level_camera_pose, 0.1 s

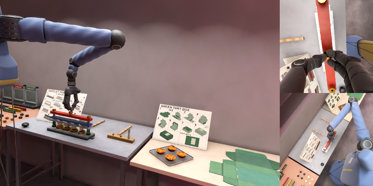R -497 416 1511, 0 100 0, -53 0 -85, 0, tips 0 -11 176, 15 10 178, -15 13 178. Base. Camera 1419, 1 17 99, 100 -7 0
R376604628500600500447500415000t500500500i500500500m500500500 B500500500

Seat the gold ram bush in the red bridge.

Rt500502500i500496500m500495500
